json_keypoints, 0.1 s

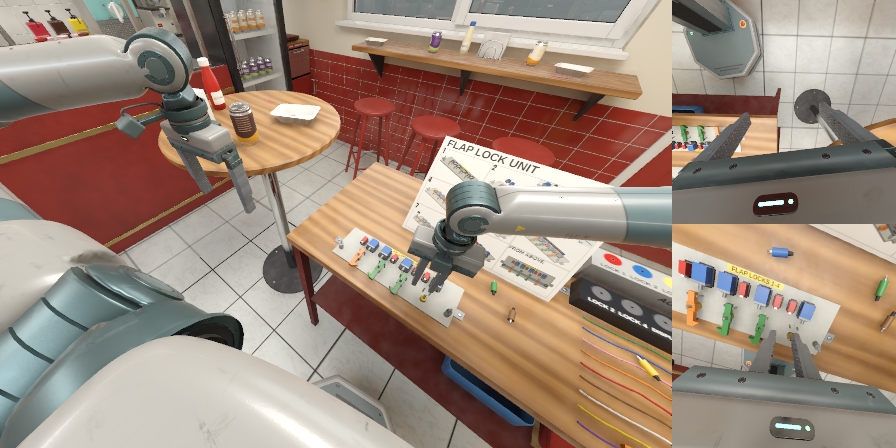R 456 -26 65, 1 0 -100, 1 -100 0, 30. L 348 450 230, 0 0 -100, 0 100 0, 128. Base. Camera 124 41 574, 59 32 -75, 48 -88 0
{"right": {"points": [454.8, -25.6, 184.9, 455.7, -0.8, 64.9, 456.3, -50.5, 64.9]}, "left": {"points": [348.3, 450.3, 350.0, 348.1, 523.9, 229.8, 348.2, 375.9, 230.3]}, "base": [0.0, 0.0, 0.000]}

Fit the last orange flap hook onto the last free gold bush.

{"right": {"points": [449.6, -108.3, 187.2, 442.2, -85.0, 67.1, 457.3, -132.4, 67.3]}, "left": {"points": [348.3, 449.2, 350.4, 348.1, 523.2, 230.4, 348.2, 375.2, 230.4]}, "base": [0.1, -0.1, 0.001]}
